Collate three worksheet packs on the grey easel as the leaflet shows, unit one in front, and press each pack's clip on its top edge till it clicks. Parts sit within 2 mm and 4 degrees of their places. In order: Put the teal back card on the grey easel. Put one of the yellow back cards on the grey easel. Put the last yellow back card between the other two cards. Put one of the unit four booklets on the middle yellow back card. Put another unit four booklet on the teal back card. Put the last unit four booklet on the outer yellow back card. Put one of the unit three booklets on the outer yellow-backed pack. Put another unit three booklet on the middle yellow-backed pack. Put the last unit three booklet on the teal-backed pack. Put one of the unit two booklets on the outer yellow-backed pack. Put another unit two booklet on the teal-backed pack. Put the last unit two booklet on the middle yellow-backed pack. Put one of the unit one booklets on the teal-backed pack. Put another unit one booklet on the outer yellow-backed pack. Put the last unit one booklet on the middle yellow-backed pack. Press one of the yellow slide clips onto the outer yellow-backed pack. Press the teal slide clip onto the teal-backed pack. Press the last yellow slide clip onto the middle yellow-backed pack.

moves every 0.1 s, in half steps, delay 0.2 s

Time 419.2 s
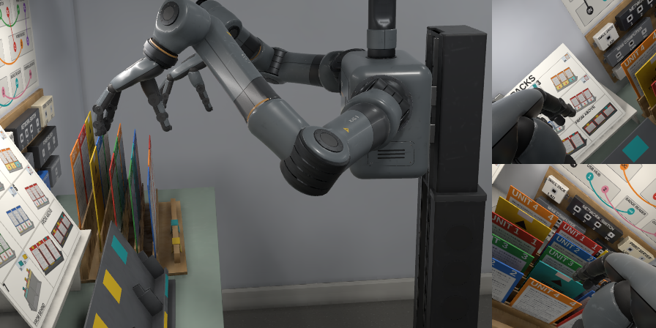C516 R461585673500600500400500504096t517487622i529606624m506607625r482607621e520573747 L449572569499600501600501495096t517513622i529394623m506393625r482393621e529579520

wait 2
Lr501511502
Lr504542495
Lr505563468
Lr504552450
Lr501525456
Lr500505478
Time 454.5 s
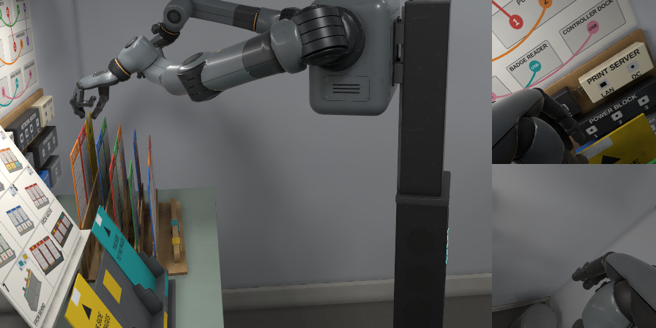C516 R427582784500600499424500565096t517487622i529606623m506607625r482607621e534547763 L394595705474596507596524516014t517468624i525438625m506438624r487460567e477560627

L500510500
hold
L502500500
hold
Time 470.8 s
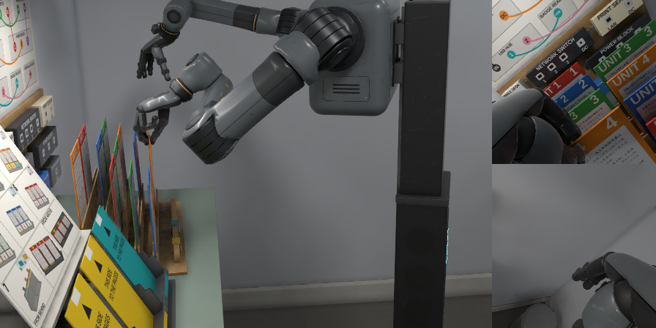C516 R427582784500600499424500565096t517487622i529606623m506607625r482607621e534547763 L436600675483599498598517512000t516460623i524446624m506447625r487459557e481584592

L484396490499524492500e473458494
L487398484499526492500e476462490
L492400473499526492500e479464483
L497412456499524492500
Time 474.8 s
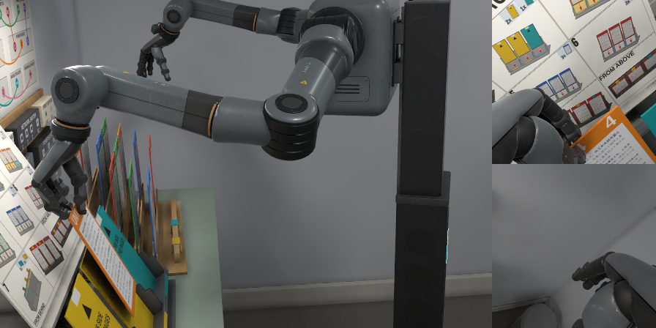C516 R427582784500600500424500565096t517487622i529606623m506607625r482607621e534547763 L425603538533594504594467503000t517460623i524446624m506448625r486457556e519566527

L545548505498502516500
L539544506500500510500
L527540504501500504500
L512528502
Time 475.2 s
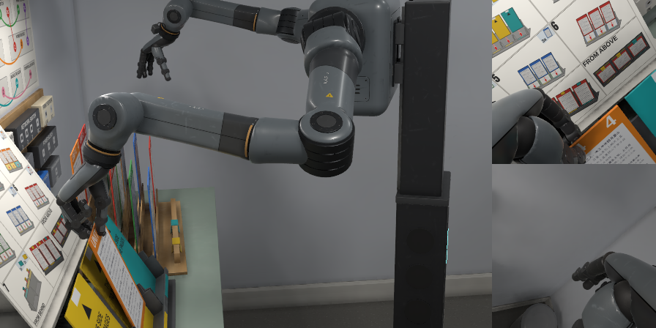C516 R427582784500600499424500565096t517487622i529606623m506607625r482607621e534547763 L434615539521598503598479501000t517460623i524446624m506448625r486457556e537574527

L506518501
L504508501
hold
hold
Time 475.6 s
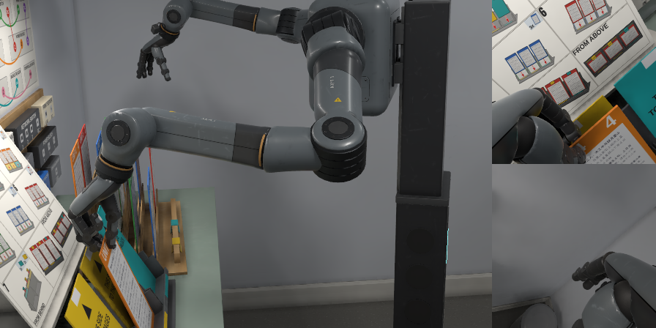C516 R427582784500600500424500565096t517487622i529606623m506607625r482607621e534547763 L436619539521598503598479501000t517460623i524446624m506448625r486457556e539576528

hold
Lt504475488i499513494m500512493
L502498500t501491497i500504498m500504498
L504496501t500501500i500499500m500499500
L504494501t500501500i500499500m500499500
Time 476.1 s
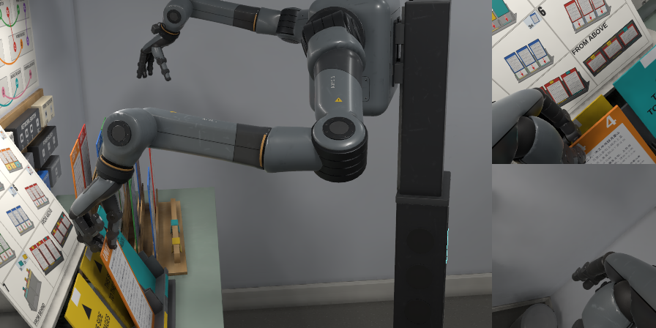C516 R427582784500600500424500565096t517487622i529606623m506607625r482607621e534547763 L436619539521598503598479501000t517460623i524446624m506448625r486457556e539576528

L498492498t500501500i500498500m500498500
L488488498t500501500i500498500m500498500
L477486497t500505500i501494500m500493500r500501502
L471484496t500506499i501493500m500492499r500501505
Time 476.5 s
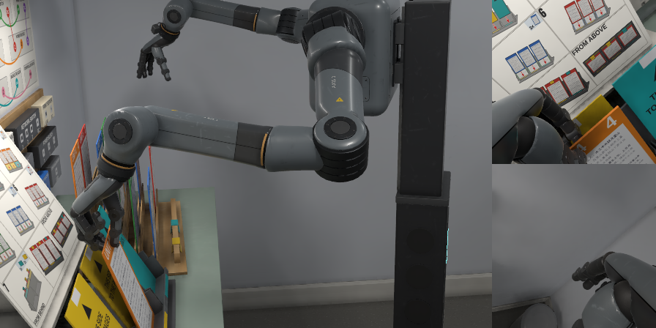C516 R427582784500600500424500565096t517487622i529606623m506607625r482607621e534547763 L437618539521598503598479501002t517463624i524444624m506446625r486457556e540576528

L467470499t500504500r500501505
L468456503500500502500t500502500i500498500r500501505
L473456520i500501500r500501505
L480464542499498504500r500501505
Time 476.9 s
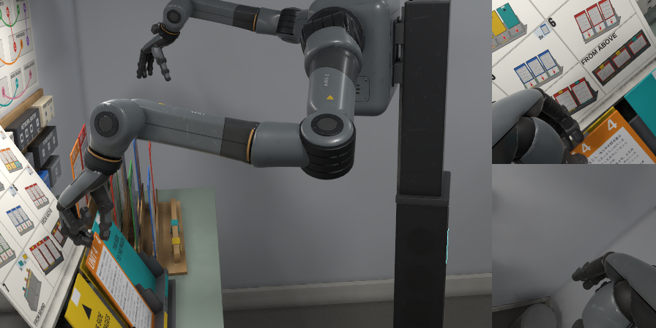C516 R427582784500600500424500565096t517487622i529606623m506607625r482607621e534547763 L430612539521598504598479500014t517468623i525437624m506438624r487458561e531573527

L488474569499498506500
L494482592499498508500
L496484604499498508500
L496484606499498508500
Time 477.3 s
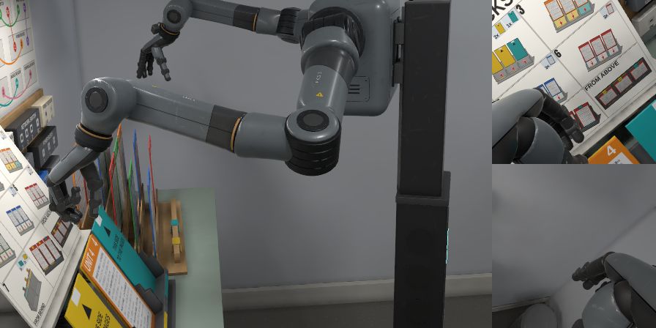C516 R427582784500600500424500565096t517487622i529606623m506607625r482607621e534547763 L426606548518598503598482501014t516469623i525438624m506437624r487459566e528573528

L496484608499498508500
L496484608499498508500
L496484606499498508500e454504519
L496484606499498508500e449504524
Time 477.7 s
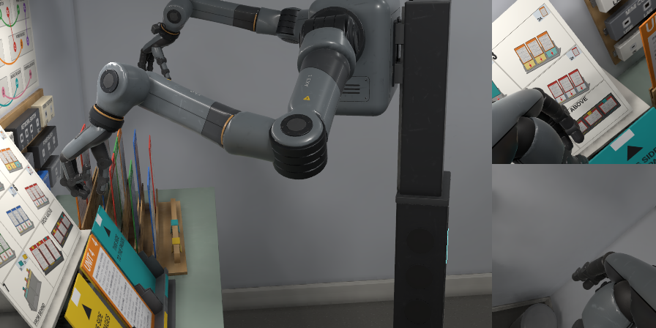C516 R427582784500600500424500566096t517487622i529606623m506607625r482607621e534547763 L425602574511599502599489504014t516469623i525438624m506437624r487459566e519576532

L496484606499498508500e444510533
L496486608499498508500e440514542
L496486608500498510500e439514548
L494486608500498510500
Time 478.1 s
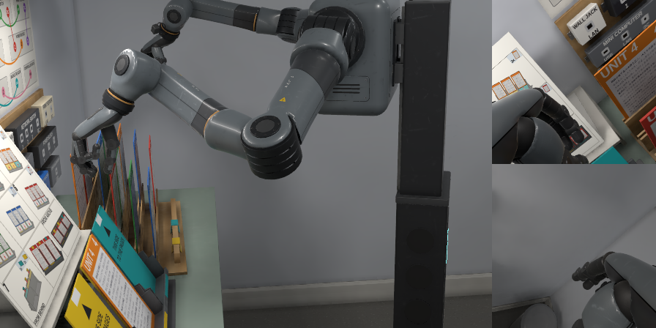C516 R427582784500600500424500565096t517487622i529606623m506607625r482607621e534547763 L424598595505600501600495506014t517469623i525438624m506437624r487459566e510576537

L496488608499498508500
L496490608499498508500
L496492608499498508500
L494492608500498510500
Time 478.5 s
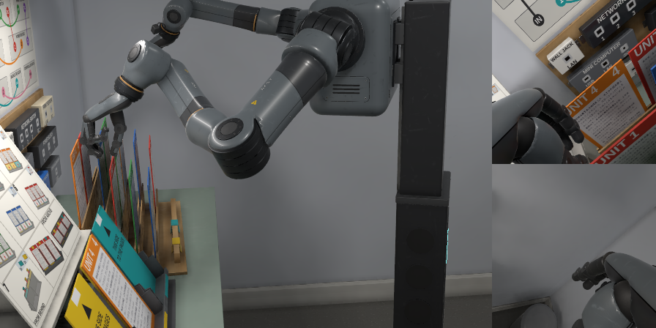C516 R427582784500600500424500565096t517487622i529606623m506607625r482607621e534547763 L422596619498600500600502508014t517469623i525438624m506437624r487459566e496580549

L494492608500498510500e454500580
L496494608499500508500e458494583
L496496608501500508500e465494586
L496496608502498510500e469490590
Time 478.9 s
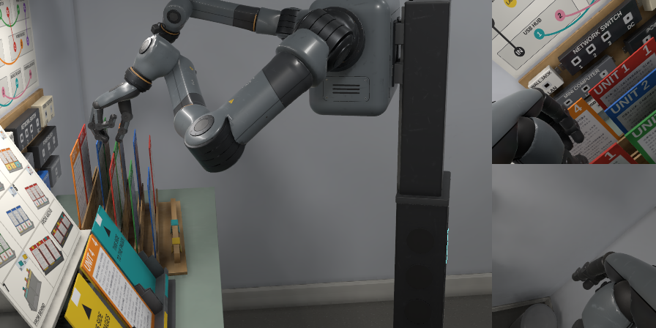C516 R427582784500600500424500566096t517487622i529606623m506607625r482607621e534547763 L421594643492600499599508510014t517469623i525438624m506437624r487459566e484581567

L494496606500498510500
L494496608500498510500
L496498608500498510500
L494496608500498510500
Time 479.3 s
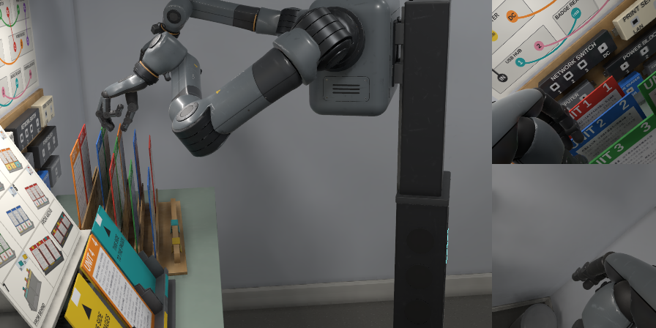C516 R427582784500600500424500566096t517487622i529606623m506607625r482607621e534547763 L420593667486599498598515511014t517469623i525438624m506437624r487459566e477579588

L494496608501498508500e497466598
L492500606501498508500e504462594
L484510594501498508500e514466589
L478520578501500506500e520470580
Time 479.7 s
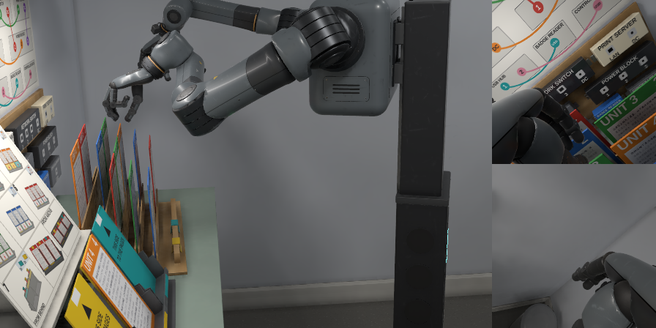C516 R427582784500600500424500566096t517487622i529606623m506607625r482607621e534547763 L419592691479598497597521512014t517469623i525438624m506437624r487459566e476573610

L475526559501500504500e522476561
L476528538
L481524519
L487516508
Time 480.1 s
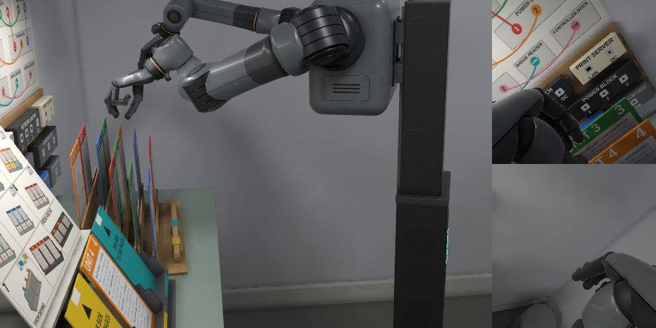C516 R427582784500600500424500566096t517487622i529606623m506607625r482607621e534547763 L414597710475597495596525513014t517469623i525438624m506437624r487459566e481565631

L492508501
hold
hold
hold
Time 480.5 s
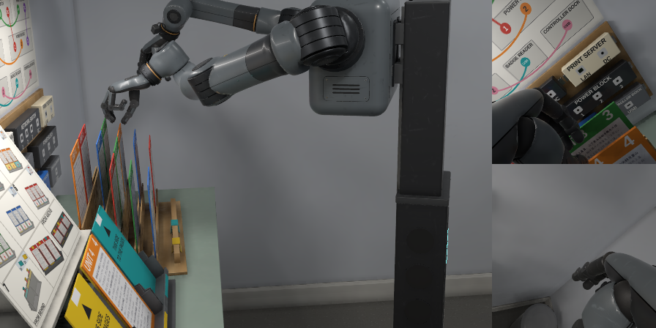C516 R427582784500600500424500565096t517487622i529606623m506607625r482607621e534547763 L412600712475597496596525513014t517469623i525438624m506437624r487459566e482564633

hold
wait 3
L502508500
L504518501502500500500
L506532501e502508498
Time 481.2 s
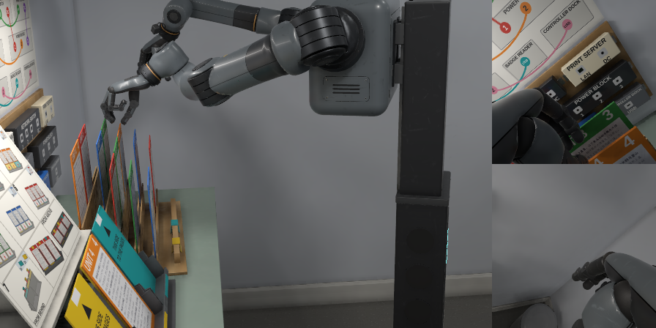C516 R427582784500600499424500565096t517487622i529606623m506607625r482607621e534547763 L412600712475597496596525513014t517469623i525438624m506437624r487459566e482565632

L506540501e500502498
L504534499
L502522500
L500512500
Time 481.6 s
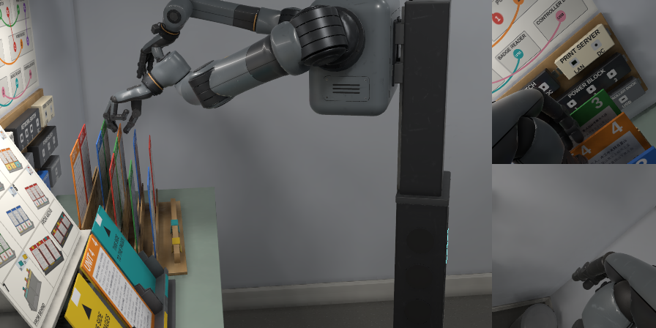C516 R427582784500600500424500565096t517487622i529606623m506607625r482607621e534547763 L413608713475597497596525514014t517469623i525438624m506437624r487459566e483566632

L500504500500500498500
hold
hold
hold
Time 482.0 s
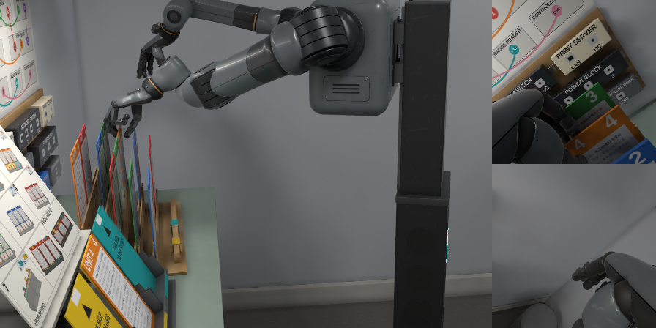C516 R427582784500600499424500565096t517487622i529606623m506607625r482607621e534547763 L413609713476597497596524514014t517469623i525438624m506437624r487459566e483566633

hold
Lt500496500i500503500m500504500
hold
Lt500496500i500503500m500504500
Lt500496500i500504500m500504500
Lt500496500m500504500
Lt500496500i500504500m500504500
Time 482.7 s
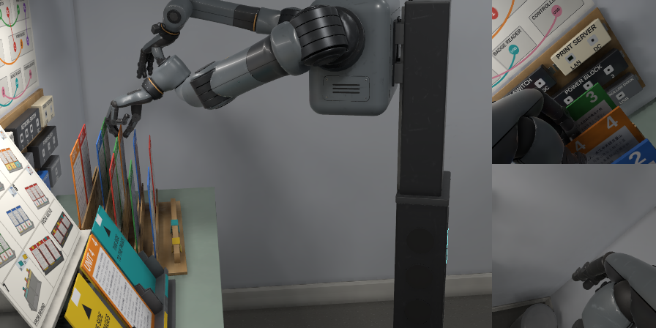C516 R427582784500600499424500565096t517487622i529606623m506607625r482607621e534547763 L413609713476597497596524514008t517465623i525441624m506441624r487459566e483566633

Lt500496500i500504500m500505500
Lt500501500i500504500m500499500
Lt501493498i500502499m500503498
Lt503479491i499508496m500509495r500500498
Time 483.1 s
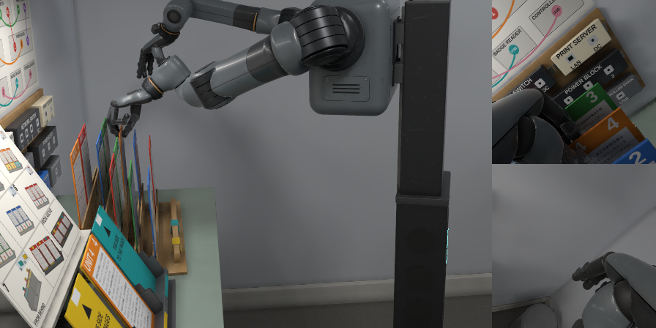C516 R427582784500600499424500565096t517487622i529606623m506607625r482607621e534547763 L413609713476597497596524514001t516462624i524445625m506445625r487459566e483566633

Lt505467484i499514493m500515492r500500497
Lt505467482i499516492m500516491
Lt505468483r500500497
Li499516492m500516491r500500497
